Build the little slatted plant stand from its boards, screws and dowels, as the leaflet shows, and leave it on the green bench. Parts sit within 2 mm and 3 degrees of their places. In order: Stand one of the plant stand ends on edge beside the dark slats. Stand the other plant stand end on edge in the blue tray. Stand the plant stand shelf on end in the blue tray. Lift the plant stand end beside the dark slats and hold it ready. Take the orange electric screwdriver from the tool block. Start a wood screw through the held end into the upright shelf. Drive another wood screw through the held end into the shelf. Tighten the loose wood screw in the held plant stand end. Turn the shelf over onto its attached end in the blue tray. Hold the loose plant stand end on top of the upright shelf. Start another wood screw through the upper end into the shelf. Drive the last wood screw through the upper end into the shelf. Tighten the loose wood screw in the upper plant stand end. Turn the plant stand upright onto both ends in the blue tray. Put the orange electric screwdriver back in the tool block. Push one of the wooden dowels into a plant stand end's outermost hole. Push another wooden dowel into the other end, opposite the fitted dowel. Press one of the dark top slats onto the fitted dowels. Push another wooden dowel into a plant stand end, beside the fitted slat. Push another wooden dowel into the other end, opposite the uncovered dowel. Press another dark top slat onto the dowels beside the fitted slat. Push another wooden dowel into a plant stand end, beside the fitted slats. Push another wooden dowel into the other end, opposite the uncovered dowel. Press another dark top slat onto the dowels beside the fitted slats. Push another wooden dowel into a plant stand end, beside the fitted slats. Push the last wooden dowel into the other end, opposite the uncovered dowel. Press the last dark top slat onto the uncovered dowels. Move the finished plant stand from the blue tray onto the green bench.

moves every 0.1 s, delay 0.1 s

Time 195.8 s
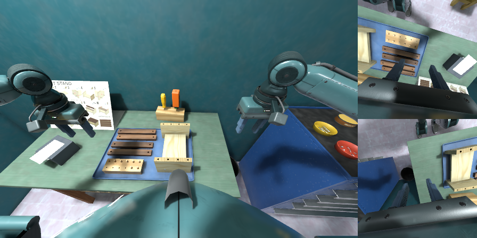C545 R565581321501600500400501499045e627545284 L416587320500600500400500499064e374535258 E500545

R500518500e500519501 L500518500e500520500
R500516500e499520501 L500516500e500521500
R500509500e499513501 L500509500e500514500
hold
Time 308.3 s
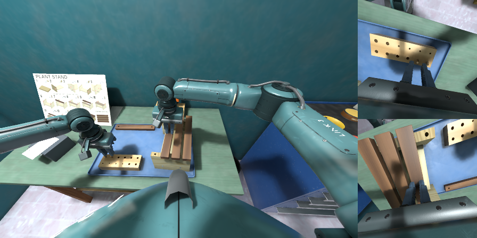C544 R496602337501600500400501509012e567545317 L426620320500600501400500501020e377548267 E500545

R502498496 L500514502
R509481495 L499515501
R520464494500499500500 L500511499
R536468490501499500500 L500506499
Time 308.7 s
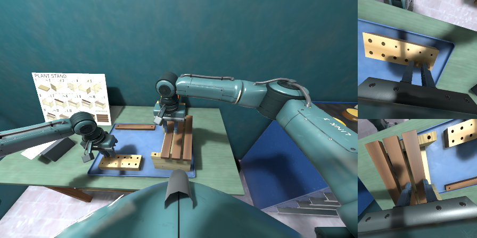C545 R501594335501600499400501509040e573541317 L427625319500600500400500501020e378550267 E500545

R550481487500498500500e550489490
R557488486500498500500e557490484
R557489485500498500500
R557490485
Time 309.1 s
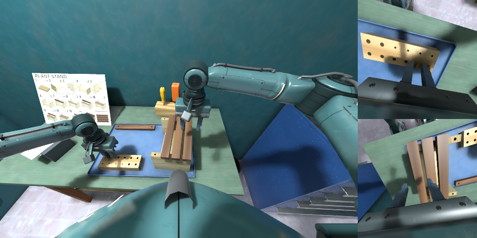C545 R523587329500600500400500506050e596537310 L426626319500600500400500501020e378550267 E500545

R557489486499498500500
R558489486500498500500
R557489485500498500500
R552490486500498499500
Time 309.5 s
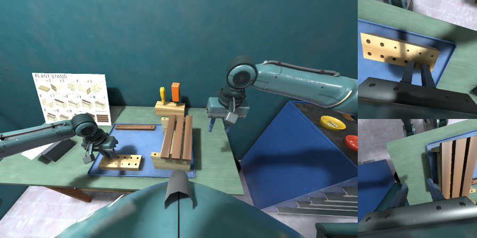C545 R548583323499600500400499503050e618536295 L426626319500600500400500501020e378550267 E500545

R546492488500498499500
R536494491
R524496494499499500500
R511498497
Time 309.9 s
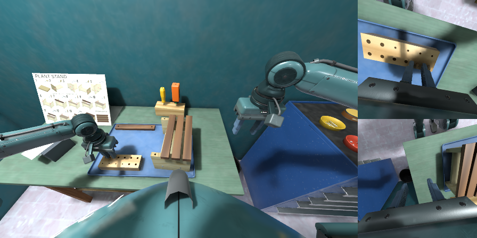C545 R563580319500600501400500501050e627536284 L426626319500600500400500501020e378550267 E500545

R503500499
hold
hold
L501500500500500500480
hold
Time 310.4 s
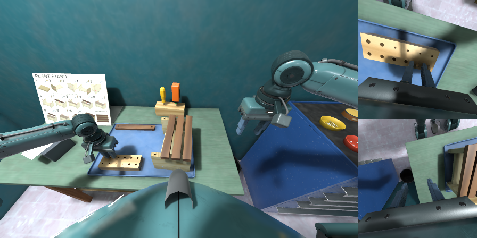C545 R565579319500600500400500501050e629536281 L426626319500600500400500501020e378550267 E500545

L500500500
hold
hold
hold
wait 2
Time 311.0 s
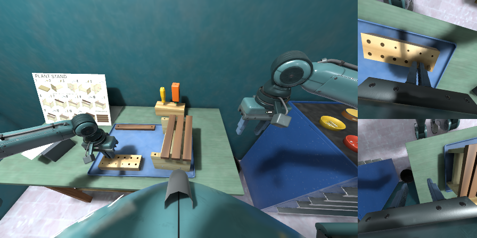C545 R565579319500600500400500501050e629536281 L427626319500600500400500501006e378550267 E500545

L500489500
L500477500
L499465500
L500457500
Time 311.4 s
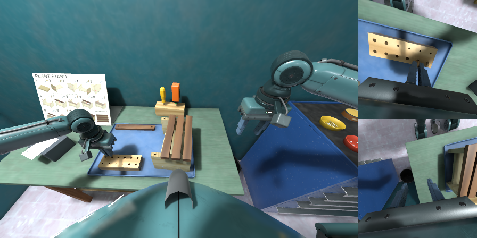C545 R565580319500600500400500501050e629536281 L427619319500600500400500501006e378548266 E500545

L502449502
L507446505
L520454514e509490524
Re501496499 L533467524e519492541
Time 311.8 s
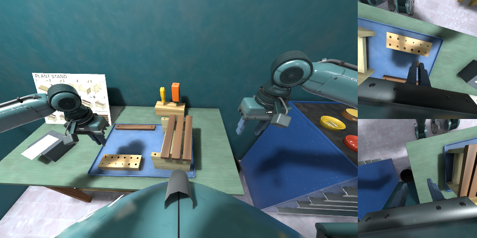C545 R565579319500600500400500501050e629536282 L429597321500600501400500501006e377543266 E500545

L542482531e528500549
L546495534e533503549
L548501534
L549500535
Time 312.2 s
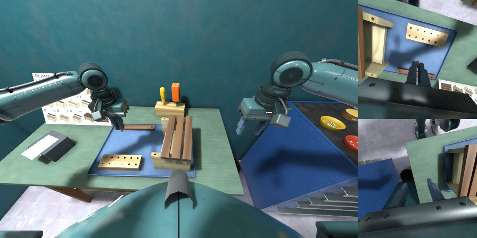C545 R565579319500600500400500501050e629535281 L450590337500600499400500501006e392542291 E500545

L548499535
L548500535
L548501535
L547502534
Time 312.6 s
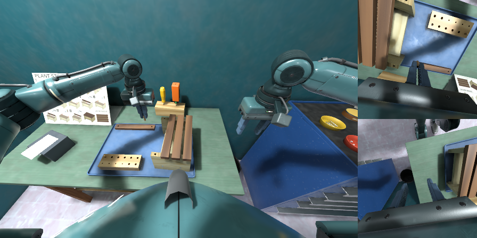C545 R565579319500600500400500501050e629535281 L471590353500600499400500501006e413543307 E500545

L543505531
L536510526
L520516516e525502507
L506519506
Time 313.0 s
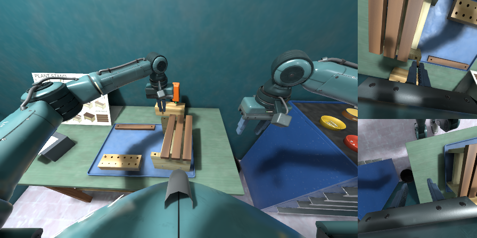C545 R565579319500600500400500501050e629535281 L485593363500600500400500501006e429543313 E500545

L500512502
R500500500
hold
hold
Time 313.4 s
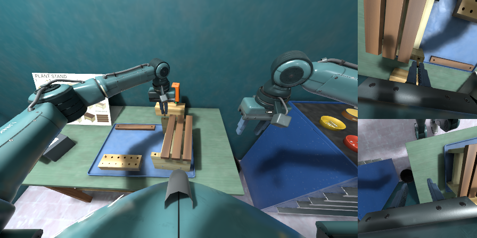C545 R565579319500600500400500501050e629535281 L486597364500600501400500501006e431545313 E500545

L498505499
L496509498
L497510498
L499509499
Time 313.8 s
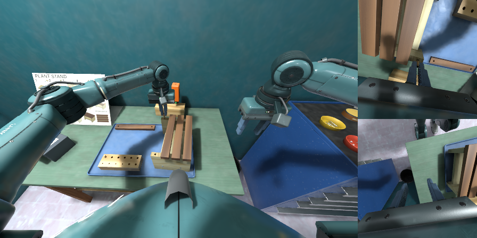C545 R565579319500600500400500501050e629535281 L485600363500600501400500501006e430546313 E500545

L500509500
L500508500
L499506500
hold
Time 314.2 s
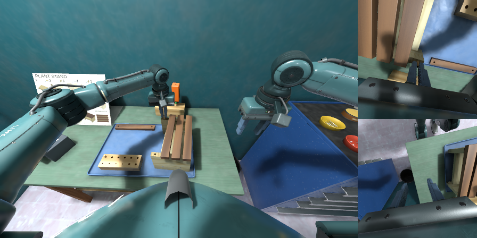C545 R565579319500600500400500501050e629535281 L485602364500600501400500501006e430547313 E500545

hold
L500500501500500500500
hold
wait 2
L500500500500500500510
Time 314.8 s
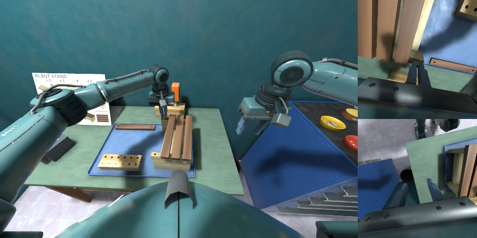C545 R565579319500600500400500501050e629535281 L485602364500600501400500501006e430547313 E500545

hold
hold
L500500500
L500499500
L500496500
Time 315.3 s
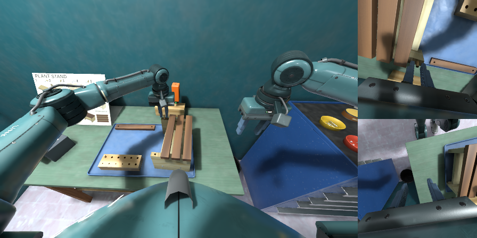C545 R565579319500600500400500501050e629535281 L485602364500600500400500501016e430547313 E500545

L500492499
L499490499
L499492500
hold
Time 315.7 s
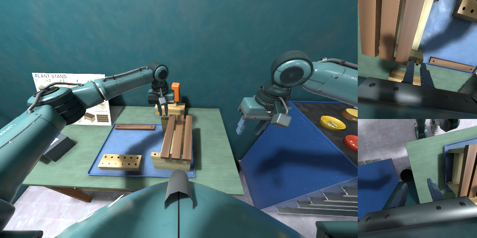C545 R565579319500600500400500501050e629535281 L484599363500600501400500501016e430546313 E500545

hold
hold
L501500500500500500484
L501501500
L500502500
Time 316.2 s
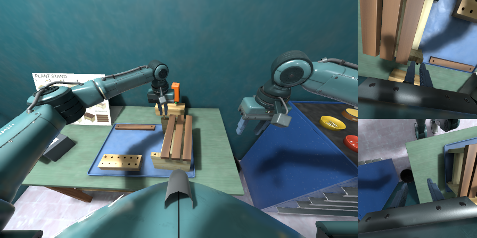C545 R565579319500600500400500501050e629535281 L485599363500600500400500501004e430546313 E500545

L500503499
L500505499
L500507499
L500509500
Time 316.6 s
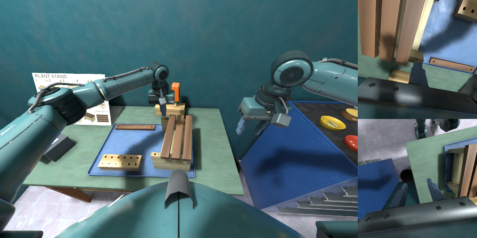C545 R565579319500600500400500501050e629535281 L485600363500600501400500501000e430547313 E500545

L500513499
L500516499
L500519498
L500521498
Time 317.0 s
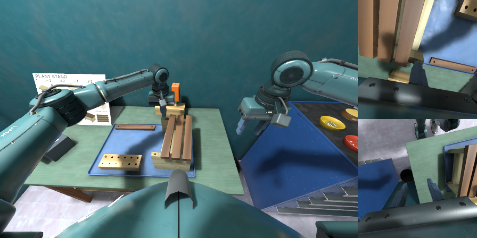C544 R565579319500600500400500501050e629535282 L485602364500600502400500501000e430548313 E500545

L500524498
L500527498
L500528497
L500527497
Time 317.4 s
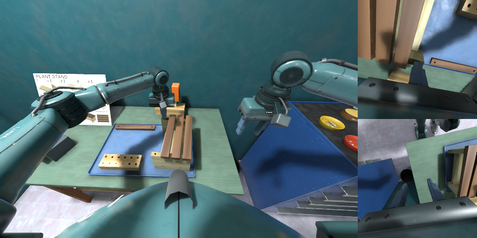C544 R565579319500600500400500501050e629535282 L485604364501600503400500501000e430549313 E500545

hold
hold
L500515497497500500520
L499503497
L494486493e492489500
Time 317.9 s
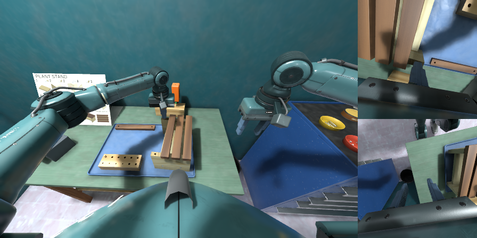C544 R565580319500600500400500501050e629535282 L485604363501600502400501501004e430549313 E500545

L485471489e481483497
L472474480
L459491471
L453500467
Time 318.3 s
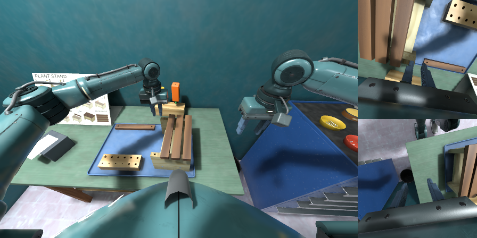C545 R565579319500600500400500501050e629535281 L476595356501600501400501501020e421544310 E500545

L452500467
L453500467
L453501466
L452501466e460495460
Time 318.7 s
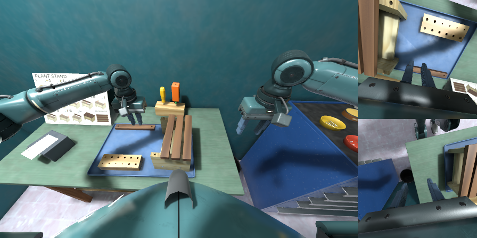C545 R565579319500600500400500501050e629535281 L453595339501600501400501501020e395545293 E500545

L452501467e462492456
L453505467500500501500
L454510469
L458522476
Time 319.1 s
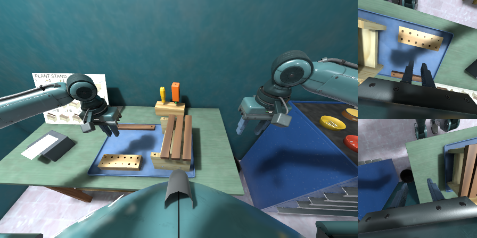C545 R565579319500600500400500501050e629535281 L435596326500600501400500501020e382543277 E500545

L464535483499500500500
L474542491
L483541497
L490532500
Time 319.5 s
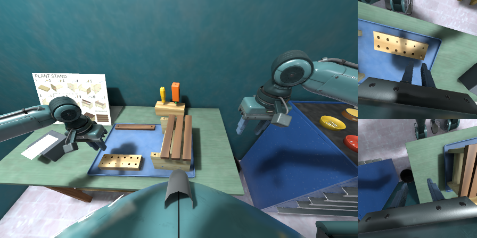C545 R565579319500600500400500501050e629535281 L421612319500600500400500501020e376544262 E500545

L494522500
L497511500
hold
hold
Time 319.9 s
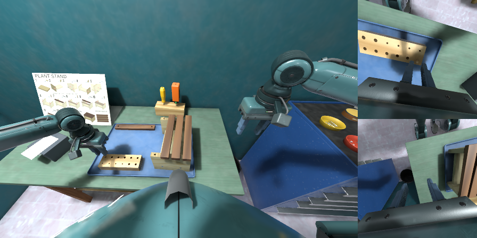C545 R565579319500600500400500501050e629535281 L419620319500600500400500501020e376546261 E500545

L500506500
L500513500
L501515500
L501512500
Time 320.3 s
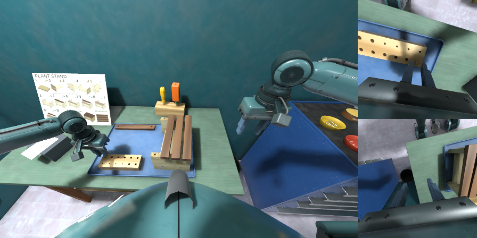C545 R565579319500600500400500501050e629535281 L419623319500600500400500501020e376547262 E500545

L500507500
hold
hold
hold
L500500500500500500480
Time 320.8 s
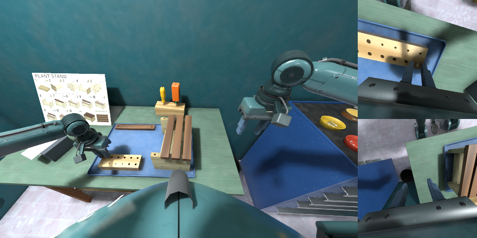C545 R565579319500600500400500501050e629535281 L419626319500600500400500501020e376548263 E500545

hold
hold
hold
hold
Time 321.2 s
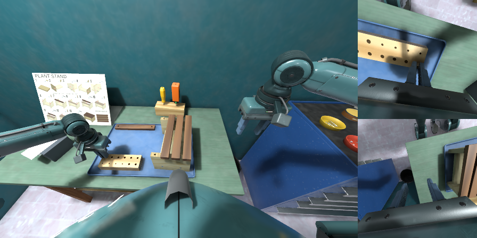C545 R565579319500600500400500501050e629535281 L419626319500600500400500501006e376548263 E500545

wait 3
L500489500
L500477500
L499465500
L500456500
